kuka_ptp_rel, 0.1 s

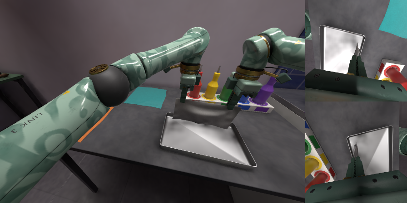R joints 128 34 -101 77 -113 118 96, 607 -223 989, 1 0 -100, -100 6 -1, 2. L joints 119 -11 -81 38 140 -130 4, 616 -39 991, 1 1 -100, 100 -5 1, 3. Torso joints 184. Base. Camera 226 17 1234, 81 16 -57, 20 -98 0

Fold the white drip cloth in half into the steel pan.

R: PTP_REL {A1 -0.60, A2 0.96, A3 0.39, A4 1.94, A5 -0.37, A6 -0.93, A7 1.55}
R: GRIP(0.9)
L: PTP_REL {A1 -0.62, A2 0.89, A3 -0.12, A4 2.32, A5 -0.78, A6 1.10, A7 0.76}
L: GRIP(5.4)
